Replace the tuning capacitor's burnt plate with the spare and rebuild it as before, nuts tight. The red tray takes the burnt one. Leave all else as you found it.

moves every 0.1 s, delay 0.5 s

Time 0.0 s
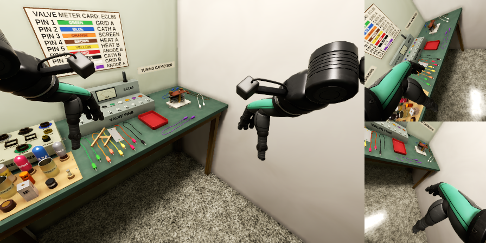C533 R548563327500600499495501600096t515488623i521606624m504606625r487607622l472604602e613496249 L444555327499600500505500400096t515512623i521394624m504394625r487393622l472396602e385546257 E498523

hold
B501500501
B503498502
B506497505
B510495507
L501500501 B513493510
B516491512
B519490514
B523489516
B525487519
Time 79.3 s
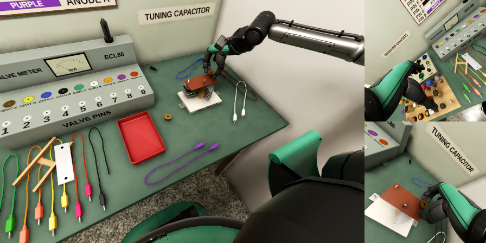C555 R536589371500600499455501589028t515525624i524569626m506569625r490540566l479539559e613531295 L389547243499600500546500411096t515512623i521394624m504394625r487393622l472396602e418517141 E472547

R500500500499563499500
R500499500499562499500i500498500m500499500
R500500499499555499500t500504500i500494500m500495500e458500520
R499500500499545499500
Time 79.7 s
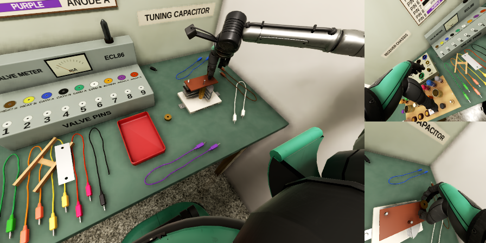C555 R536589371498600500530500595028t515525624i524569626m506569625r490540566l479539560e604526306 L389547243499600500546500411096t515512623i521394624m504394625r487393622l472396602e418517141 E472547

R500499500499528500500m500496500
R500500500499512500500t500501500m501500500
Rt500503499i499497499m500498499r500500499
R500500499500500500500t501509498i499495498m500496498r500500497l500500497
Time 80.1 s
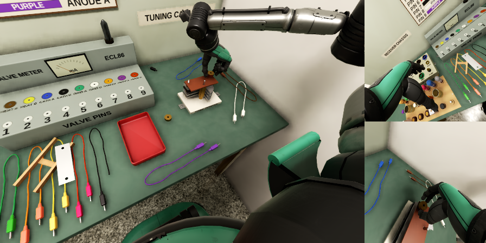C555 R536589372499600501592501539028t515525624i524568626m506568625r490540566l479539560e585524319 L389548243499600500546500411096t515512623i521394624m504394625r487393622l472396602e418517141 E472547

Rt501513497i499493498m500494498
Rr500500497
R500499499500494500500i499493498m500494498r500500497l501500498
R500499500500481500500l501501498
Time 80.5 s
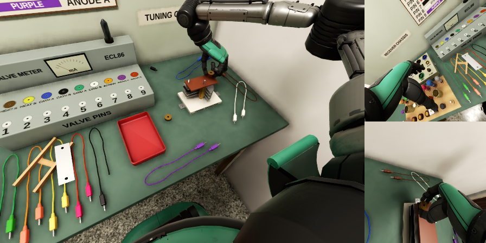C555 R536589372500600500600500496021t515528624i524564626m506564625r490540566l479539560e577524322 L389547243499600500546500411096t515512623i521394624m504394625r487393622l472396602e418517141 E472547

R500499500500465500500r500500497l501501498
R500499499500451500500r500500497l500500498
R500499499500443500500e542498479
R500500499500439500500r500501497l500500498
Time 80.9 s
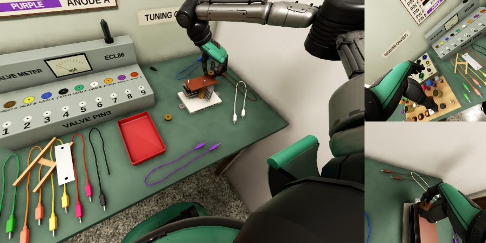C555 R536589371500600500600500496018t515530624i524563625m506563625r490540563l479539557e576524322 L389547243499600500546500411096t515512623i521394624m504394625r487393622l472396602e418517141 E472547

R500500499500438500500
R500499499500437501500
R500499499501438501500r499501499l500501499
R500499498501441501500
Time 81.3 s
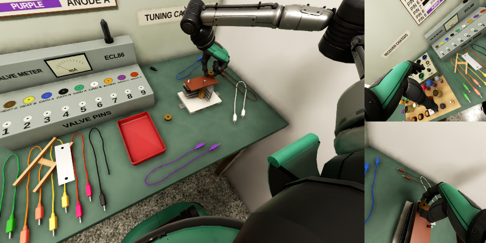C555 R536589371500600500593500538018t515530624i524563625m506563625r490540560l479540554e585524319 L389547243499600500546500411096t515512623i521394624m504394625r487393622l472396602e418517141 E472547

R500500498501444501500
R500500499500448501500i499492498r500502499l500501499
R501499500500452501500
R501499500500455501500
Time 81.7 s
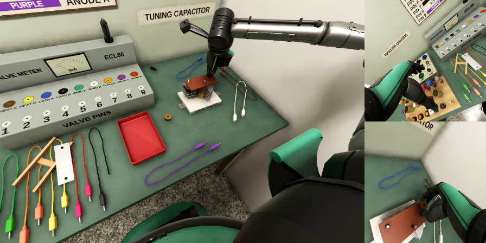C555 R536589371500600499532501595018t516530624i524563625m506563625r490541557l479540552e603526307 L389547243499600500546500411096t515512623i521394624m504394625r487393622l472396602e418517141 E472547

R500500500500456501500
R500500500500455501500e491494514
R501500500500453500500
R501500500500448500500
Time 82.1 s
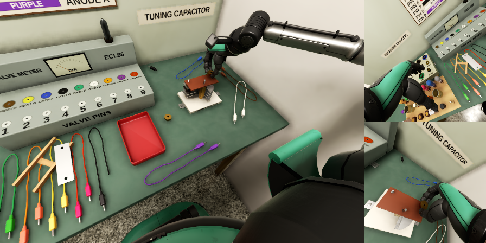C555 R536589371500600499456501590018t515531624i524563625m506564625r490542556l478541551e613531296 L389547243499600500546500411096t515512623i521394624m504394625r487393622l472396602e418517141 E472547

R501500500500444500500e467490534
R501500500500440500500
R501499500500437499500t501509497i499493498
R500500500500436499500
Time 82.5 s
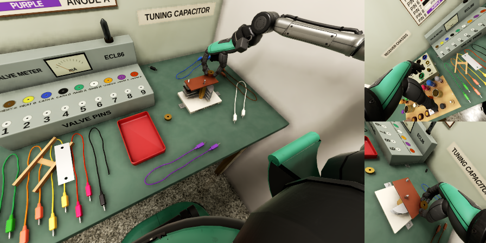C555 R536589371500600500412500547018t515530624i524563626m506564625r490543556l478542551e612530298 L389547243499600500546500411096t515512623i521394624m504394625r487393622l472396602e418517141 E472547

R500500500500437499500e441499530
R500500500500438500500t502511497i498493498
R501499500500441499500t501507498i499496499m500496499
R501500500500449499500t500502500i500499500m500499500
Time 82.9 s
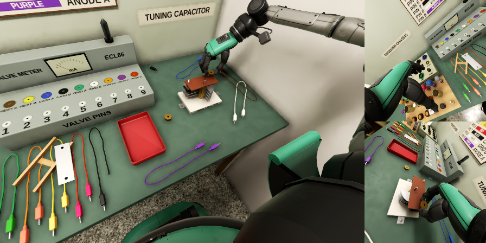C555 R536588371500600500404500473018t515530624i524563626m506564625r490543556l478542551e600527310 L389547243499600500546500411096t515512623i521394624m504394625r487393622l472396602e418517141 E472547

R501499500500466499500t499500500i501501500m500501500e479495505
R501499500500497500500t499499500i500502500m500502500
R501500500500526500500t500498500i500502500m500503500
R502501500500547500500t500498500i500503500m500503500
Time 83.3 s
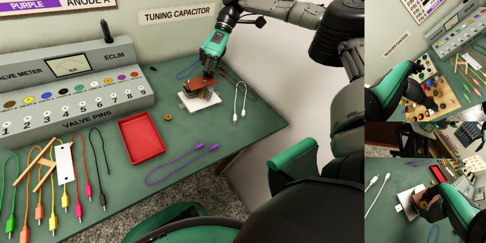C555 R536589372500600500459500409018t515530624i524563625m506563625r490543556l478542551e577527322 L389547243499600500546500411096t515512623i521394624m504394625r487393622l472396602e418517141 E472547

R501500500500556500500t500497500e543500486
R500499500500561501500t500499500i500503500m500502500
R500499499500563501500
R500499499500565501500i500502500r500498504l501498502e559499465
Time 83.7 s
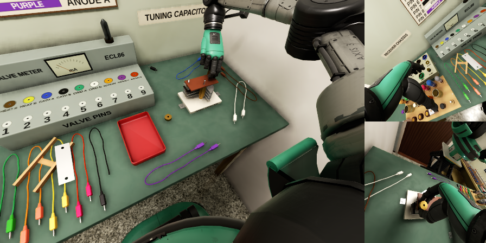C555 R536589372500600500503500400021t515528624i525564626m506565625r490543556l478542551e568526325 L389547243499600500546500411096t515512623i521394624m504394625r487393622l472396602e418517141 E472547

R500498499500564501500i499501500r500499503l500499503
R499498498501561502500t500499500r500498507l501498506
R499499498501558502500l500500504
R499498499501554502500r500500504l500499502
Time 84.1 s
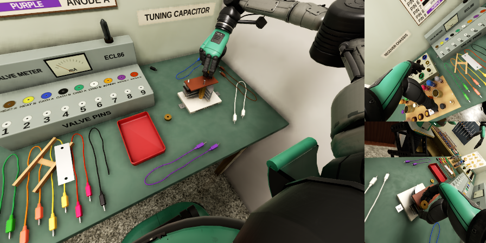C555 R536589372501600500437501422027t515526624i525567626m506568625r490543556l478542551e583527320 L389547243499600500546500411096t515512623i521394624m504394625r487393622l472396602e418517141 E472547

R498498500501549502500r500500502l500500502
R498498499501545501500r500500502
R498499499500545501500
R499499500500545501500l501500501
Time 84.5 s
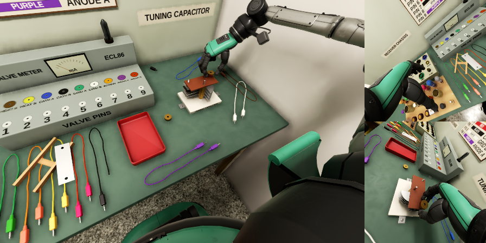C555 R536589371502600499400501498028t515526624i524569626m506569625r490542560l478540554e604528306 L389547243499600500546500411096t515512623i521394624m504394625r487393622l472396602e418517141 E472547

R499499500500547500500r500499501
R499500500500551499500
R499500501500555500500l500499501e480488526
R499500501500559500500
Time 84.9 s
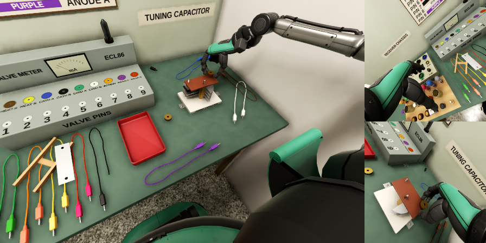C555 R536589371500600499422500563029t515525624i524569626m506569625r490541564l478540558e613531296 L389547243499600500546500411096t515512623i521394624m504394625r487393622l472396602e418517141 E472547

R500499502500562499500e458480540
R500500501499563499500
R500499501499563499500
R500500500499563499500e450493530
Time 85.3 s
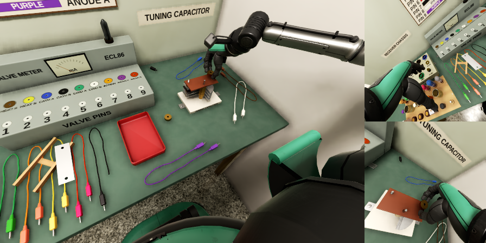C555 R536589371499600499476501597029t515525624i524569626m506569625r490540566l479540559e612530298 L389547243499600500546500411096t515512623i521394624m504394625r487393622l472396602e418517141 E472547

R500500500499560499500t500502500i500495500m500497500
R500499500499552499500t500504500i500494500m500495500
R499500499499541500500m500495500e471502512
R500500499499523500500t500504500
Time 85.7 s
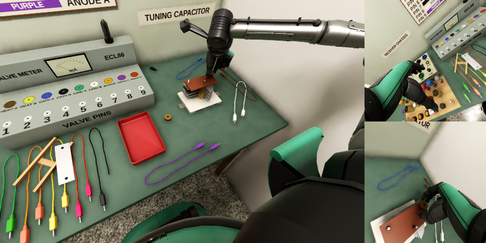C555 R536589371498600500556501583029t515525624i524569626m506569625r490540566l478539559e598524311 L389547243499600500546500411096t515512623i521394624m504394625r487393622l472396602e418517141 E472547

Rt500501500i500497499
R500499499499501500500t501505498i499495498m500496498r500501498l500501499
Rt501511497i499493498m500495498r500500497l501500497
Rt501509497i499494498r500500497l501501497
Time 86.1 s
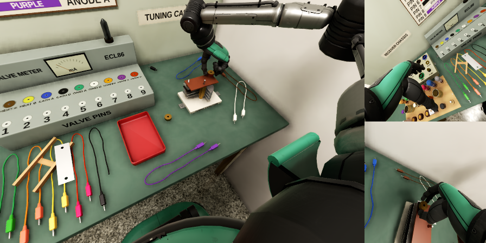C555 R536589372499600501599500516024t515527624i524565626m506566625r490540566l478539559e581523321 L389547243499600500546500411096t515512623i521394624m504394625r487393622l472396602e418517141 E472547

R500499500500492500500t501507499i499495499m500497499r500500497
R500499500501479500500r500500497l501501498
R500499499501465500500r500500497l500500498
R500499499500454500500t500507498r500500497l500500498
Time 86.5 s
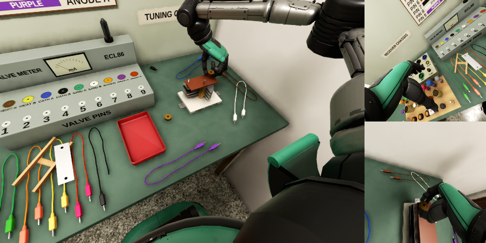C555 R536589371500600500600500496020t515528624i524563625m506564625r490540566l478539559e576523322 L389547243499600500546500411096t515512623i521394624m504394625r487393622l472396602e418517141 E472547

R500499499500448500500e538499481
R500500499500446500500t500509497i499493498m500496498r500501497l500501498
R500499499500445500500t500510497l500501498
R500499499500445500500t500511497m500495498l500501498
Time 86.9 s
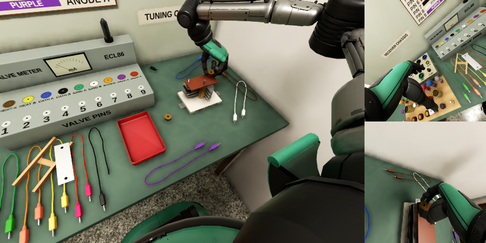C555 R536589371500600500600500508019t515529624i524563626m506563625r490540562l479540556e579523321 L389547243499600500546500411096t515512623i521394624m504394625r487393622l472396602e418517141 E472547

R500499499500444500500t500510497r500501499
R500499499501444501500l500501499
R500499499501446501500i499492497r499501499
R500499499500449501500
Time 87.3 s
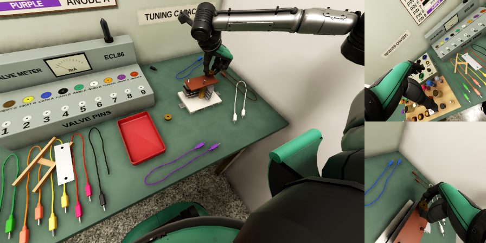C555 R536589371500600500572500569018t516529624i524563626m506563625r490540559l479540553e593523314 L389547243499600500546500411096t515512623i521394624m504394625r487393622l472396602e418517141 E472547

R500499499500452501500
R501499500500454501500
R501500500500456501500
R501500500500460500500
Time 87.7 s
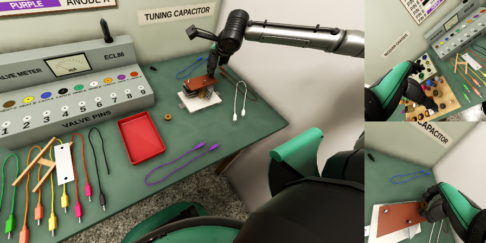C555 R536589371500600499503501600018t515530623i524563626m507564625r490541557l478541552e608528302 L389547243499600500546500411096t515512623i521394624m504394625r487393622l472396602e418517141 E472547

R500500500500465500500e493495511
R500499500500477501500
hold
R501500500500498500500
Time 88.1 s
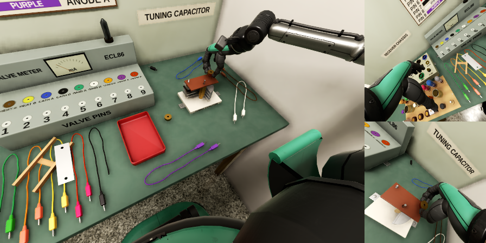C555 R536588371500600500439500579018t514530623i524562625m507564625r490542556l478542551e614531295 L389547243499600500546500411096t515512623i521394624m504394625r487393622l472396602e418517141 E472547

hold
hold
R500490499
R500480499500501500500t503511497i498494498m499495498r500501499
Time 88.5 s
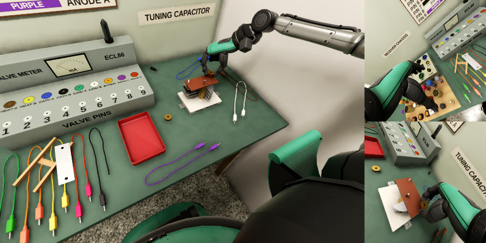C555 R536589371499600500410500543018t514530623i524562625m507564625r490542556l478542551e611530298 L389547243499600500546500411096t515512623i521394624m504394625r487393622l472396602e418517141 E472547

R499475496500504500500
R496480492499508500500
R493486487500512500500
R491492483500516500500
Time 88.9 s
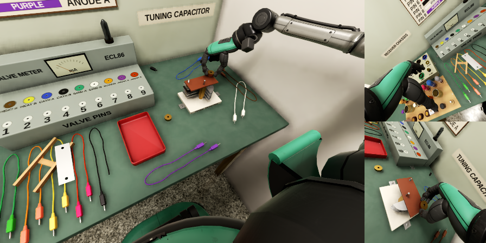C555 R536589371499600500409500541018t514530623i524562625m507564625r490542556l478542551e611530298 L389548243499600500546500411096t515512623i521394624m504394625r487393622l472396602e418517141 E472547

R490496480500518500500
R490498479500519500500
R490501479499519500500t500511497
R489503480499519500500
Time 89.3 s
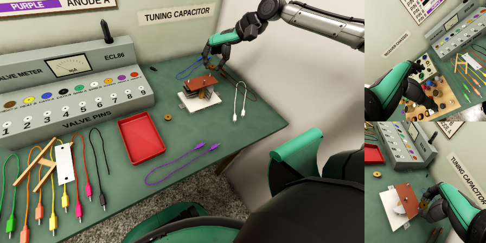C555 R535580369499600499412500548018t516529624i523563625m506563625r490543556l478542551e612530297 L389547243499600500546500411096t515512623i521394624m504394625r487393622l472396602e418517141 E472547

R489505480499519500500
R489505479500519500500
R489506479500519500500
R489507480500519500500
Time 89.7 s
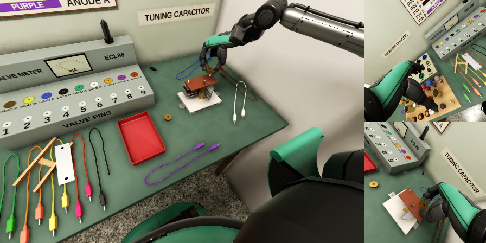C555 R531579361500600500427500568018t516529624i523563625m506563625r490543556l478542551e615531292 L389547243499600500546500411096t515512623i521394624m504394625r487393622l472396602e418517141 E472547

R489509480500520500500
R490509480500520500500
R489511479499519501500e488493518
R489512480499519500500e484491521
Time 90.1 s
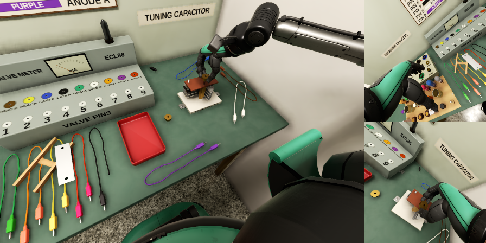C555 R527581353500600500447500585018t515529623i523563625m506563625r490543556l478542551e616532291 L389547243499600500546500411096t515512623i521394624m504394625r487393622l472396602e418517141 E472547

R489513480500519500500e480489525
R490516479500520500500e476490526
R490517480500520500500
R489519480499519500500
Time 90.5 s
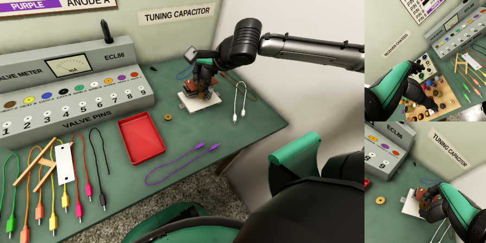C555 R523585345500600500472500596018t515529623i523563625m506563625r490543556l478542551e614531295 L389548243499600500546500411096t515512623i521394624m504394625r487393622l472396602e418517141 E472547

R490526480499519500500
R491530481500518500500
R493533486500514500500
R495533491500509500500t499511498e473509515
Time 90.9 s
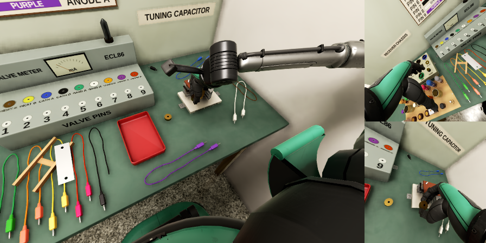C555 R519590337499600501499499600018t515529623i523563625m506563625r490543556l478542551e606527304 L389547243499600500546500411096t515512623i521394624m504394625r487393622l472396602e418517141 E472547

R498527496
R499518498
R501509499
R500502500500500500500
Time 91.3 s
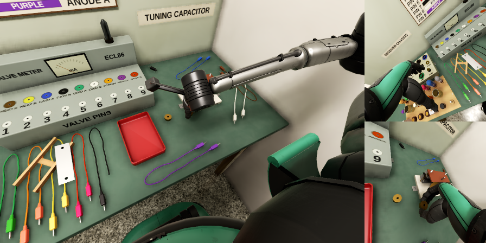C555 R515601329500600501524500597018t515529623i523563625m506563625r490543556l478542551e592526315 L389547243499600500546500411096t515512623i521394624m504394625r487393622l472396602e418517141 E472547

Rt502511497i499494499
hold
hold
hold
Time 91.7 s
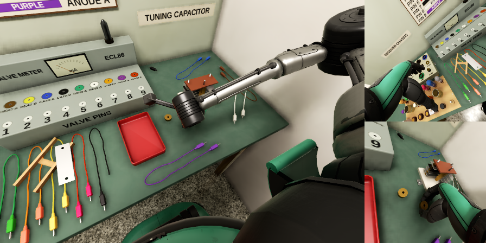C555 R514611327500600500529500596018t514529624i523562625m506563625r490543556l478542551e584530320 L389548243499600500546500411096t515512623i521394624m504394625r487393622l472396602e418517141 E472547

R500501500t501509497i499495498m500497499
R500502500t500503500i500498500m500499500
R500501500t500499500i500501500m500501500
R500499500t500499500i500501500m500501500
